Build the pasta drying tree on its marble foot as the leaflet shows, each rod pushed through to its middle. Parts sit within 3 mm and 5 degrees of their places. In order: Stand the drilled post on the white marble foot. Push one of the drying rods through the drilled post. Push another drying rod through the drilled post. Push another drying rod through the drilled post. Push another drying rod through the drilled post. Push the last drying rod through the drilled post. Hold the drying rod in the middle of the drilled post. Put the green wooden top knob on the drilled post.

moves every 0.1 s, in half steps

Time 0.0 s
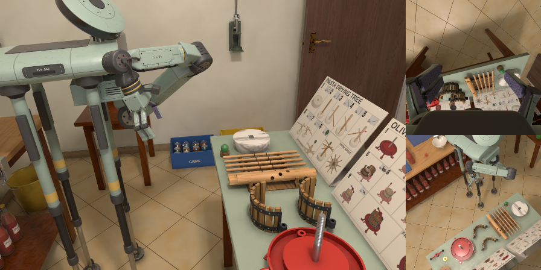C526 R453605480534594507515487598120e490562544

hold
B500499500
B499496500
B498492500
B497488500
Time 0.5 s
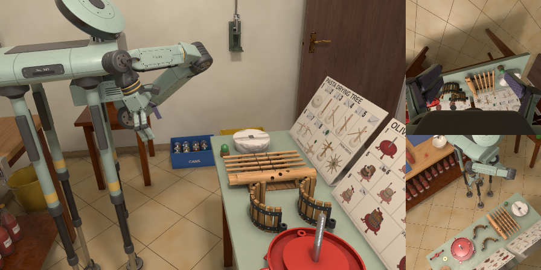C526 R453605479534594507515487598120e490562542

B497484500
B496480500
B496477500
B495473500
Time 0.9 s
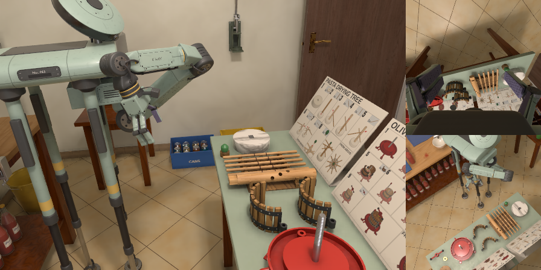C526 R453605471534594507515487598120e490562534

B494470500
B493468500
B493465501
B492462501
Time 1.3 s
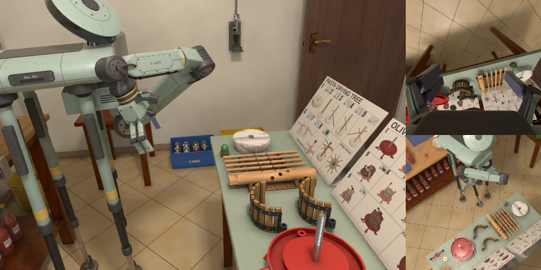C526 R454605457534594507515487598120e491562521

B492460500
B491458500
B491457500
B491456500
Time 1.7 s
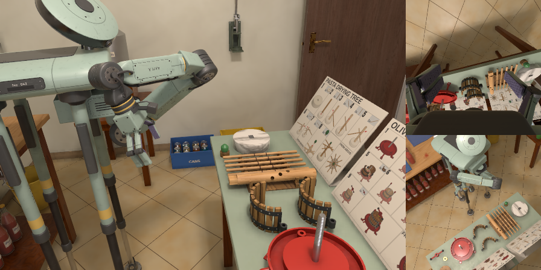C526 R455605441534594507515487598120e493562503

B491455500
B491453500
B491454500
B491455501
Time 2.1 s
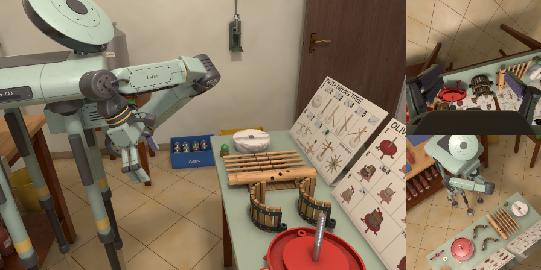C526 R457605419534594507515487598120e494562483

B491455501
B491456500
B491458500
B491459500
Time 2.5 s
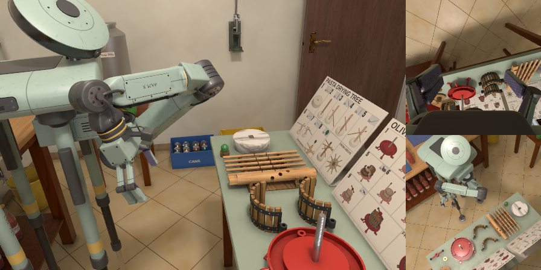C526 R459605401534594507515487598120e496562464

B492460500
B493463500
B493466500
B493469501
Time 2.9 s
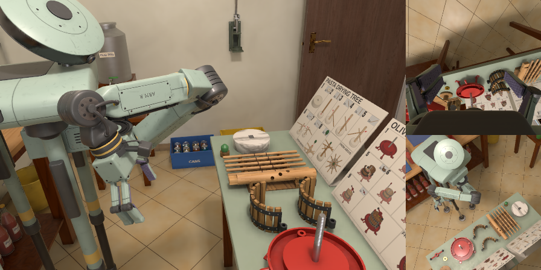C526 R460605385534594507515487598120e497562448

B494471500
B495475500
B496478500
B496482500
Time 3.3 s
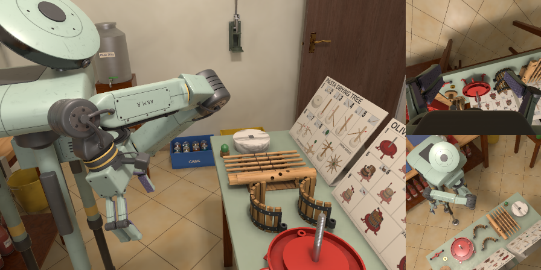C526 R461605374534594507515487598120e498562437

B497486500
B498490500
B499494500
hold
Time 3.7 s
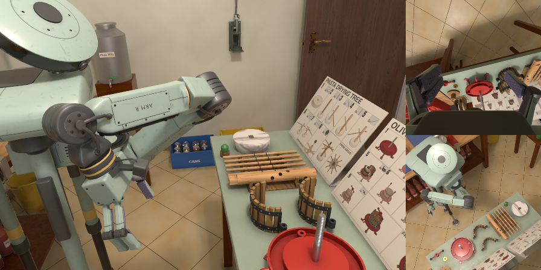C526 R461605369534594507515487598120e498562433

hold
hold
hold
R501502501501500501500
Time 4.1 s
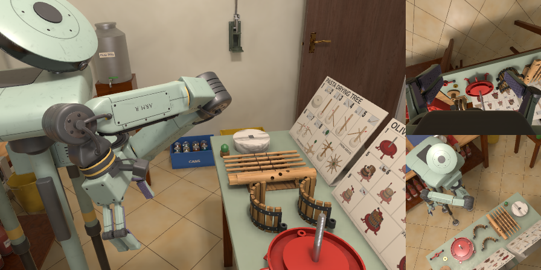C526 R461605369534594507515487598120e498562433

R502506504502502504500e502502507
R502510507503502508500e502502516
R500512511503502511500e502504521
R499514513503504514500e503506525
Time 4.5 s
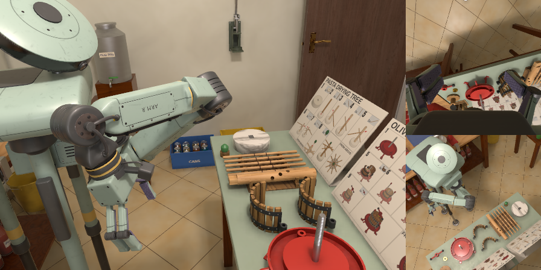C526 R461607371528596509517486597120e498563435

R499518516505506518500e504508531
R500520517505506521500e504508537
R499522518503506523500e503510544
R495522520502506527500e501510548
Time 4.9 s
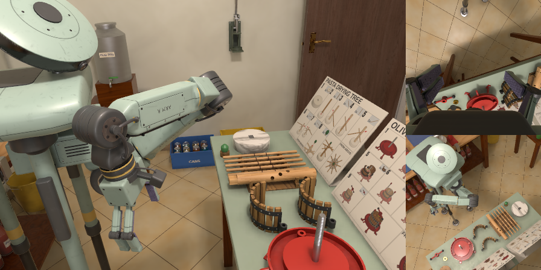C526 R461612374514599510524487596120e499565443

R493522521501506531500e500514555
R491522521497506533500e497514561
R489520520494506536500e495516567
R486514520490506537500e490516571
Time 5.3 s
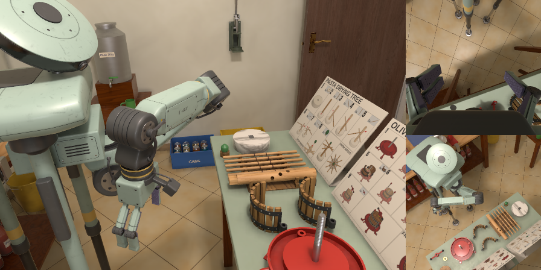C526 R459616379489599508531496595120e499567455

R486510517485506539500e485518577
R486506514481504540500e479518580
R488500510476500540500e472520581
R489492506468498539500e465522586
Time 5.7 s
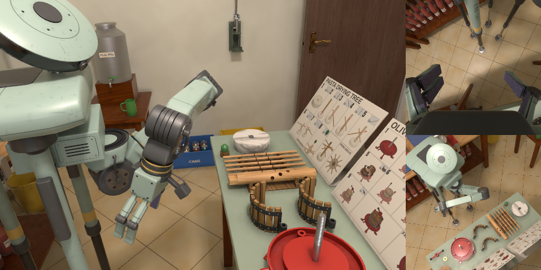C526 R456617381462592493531520593120e494571472

R493486499463496536500e458524587
R500478494458492532500e451524586
R510470493455486529500e443524586
R518464492451482525500e434524587
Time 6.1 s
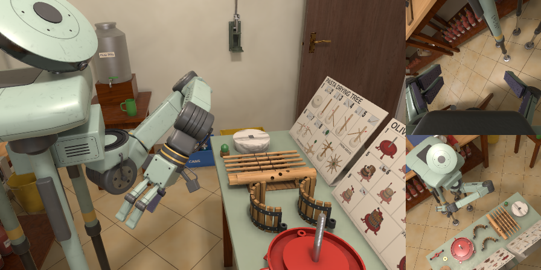C526 R456612380445577467518550585120e484576490

R530458492447478518500e426526581
R542452493444474513500e417528578
R557446499442468509500e408526573
R571444507445462503500e404528569
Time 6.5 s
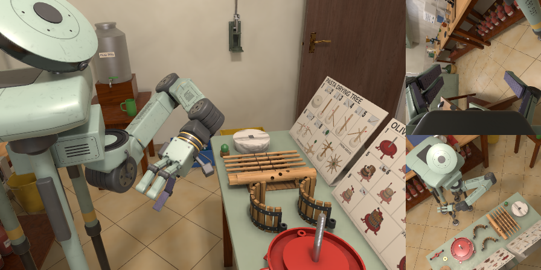C526 R467601379451546426496584555120e467581507

R584442519445454497500e393530564
R593444533447450491500e388532554
R600448548452446487500e384530544
R605452564457440484500e379530534
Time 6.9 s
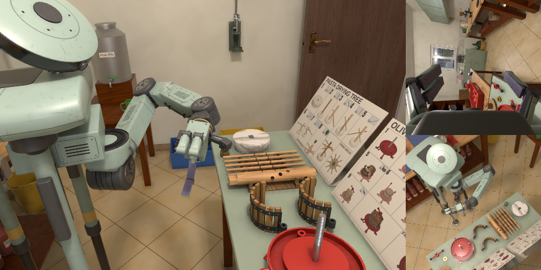C526 R487589387486516402489598517120e444588518

R608456584464436483500e376530526
R612458606470428482500e373530514
R628458638471418487500e373530506
R649460680470404497500e382528496
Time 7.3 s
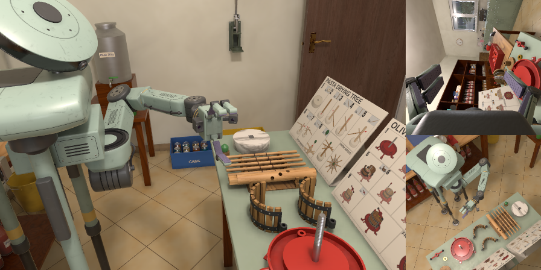C526 R513580413541492409498600491120e418594522

R658466711469402512500e412518491
R653480728467406526500e447510491
R636498729461416538500
R614518722457424545500
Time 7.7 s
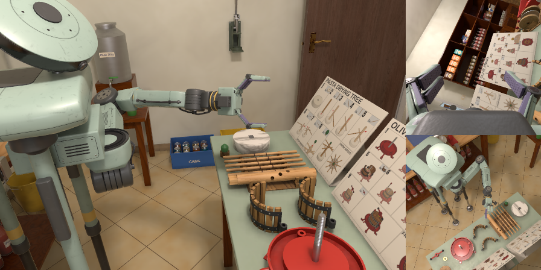C526 R540577454585488449493594467120e405596520

R590534707457432548500e513506504
R568548689456438549500e520502505
R544560663455446548500e524506506
R525566642456450546500e527504506
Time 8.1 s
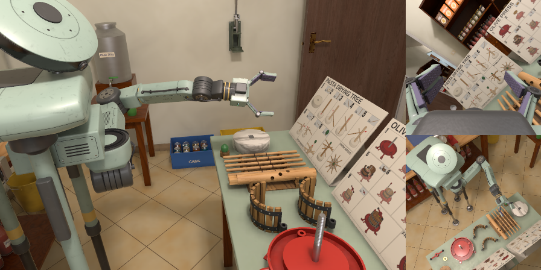C526 R555589499599516495485571431120e407595520

R510572626456454546500e528500505
R498568600459462543500e527496504
R486566581461468543500e526492502
R478562564463470542500e521488501
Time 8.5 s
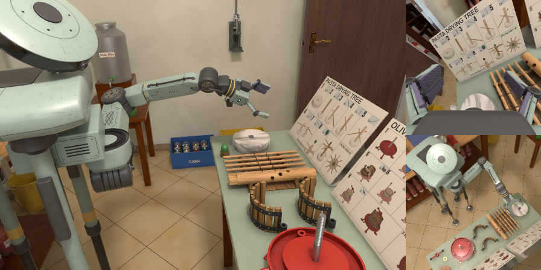C526 R554602518589544510487546412120e412596521

R473556546467474538500e520488500
R471550533468480533500
R471544525470484532500
R471536516474486530500
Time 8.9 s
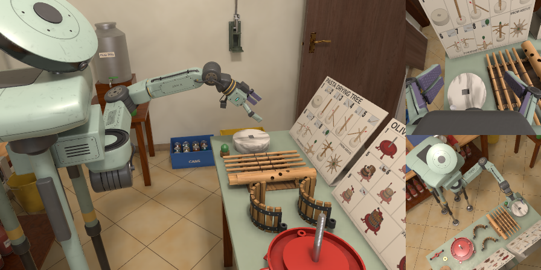C526 R547614526572569508493518402120e415595521

R472528509479490525500
R473522505481492520500
R477518503483494517500
R483514500486494514500
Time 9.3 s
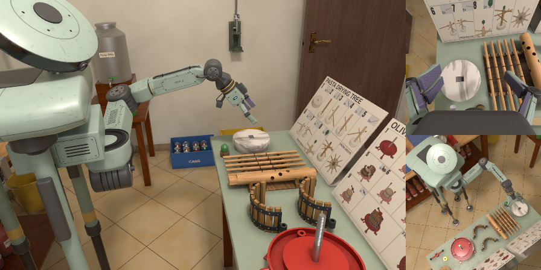C526 R542618527562578502497506400120e417594521

R487510499489496512500
R490506499493498507500
hold
hold
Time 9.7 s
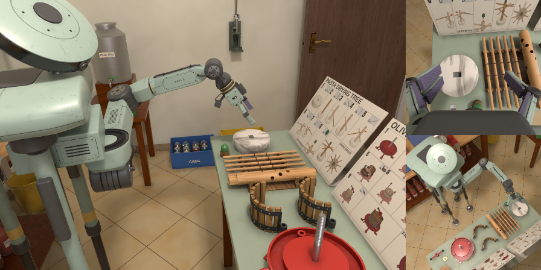C526 R540620527558582499499500400120e418593521

hold
R505500477500498508460
R509502450500498517460
R514504422501498523460
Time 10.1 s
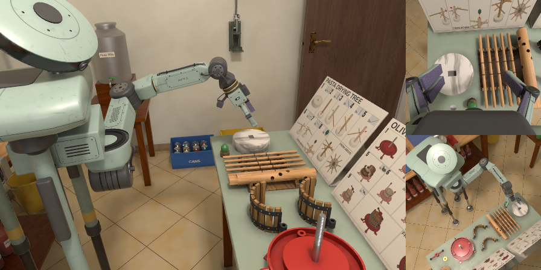C526 R541620520551586500500500400114e421590521

R516506408501496528460e566462488
R519508396501494531460e586474488
R519510396499494533460e599494489
R519510393499496533460e606496482
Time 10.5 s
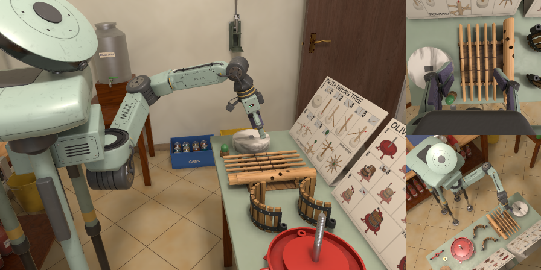C526 R545622499531595501504500400080e438585518

R517512395498496531464e608502476
R517518395498494531500e604500469
R517526401498494531500e598494461
R515540409498496528500e587498461
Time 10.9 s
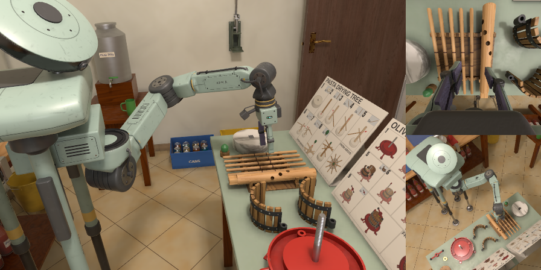C526 R548626477509600501508501400048e460584512

R512552423498498523500e571510469
R509552453498498514500e543516483
R504544479
R500526494
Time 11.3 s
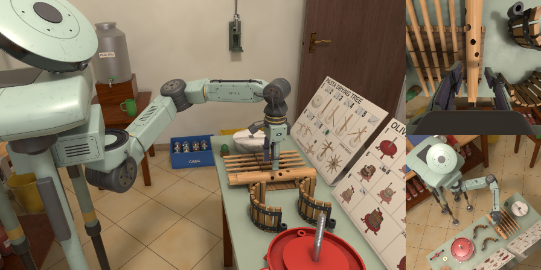C526 R550636468500600500509500400048e470587508

R499510499500500500500
hold
hold
R501520501
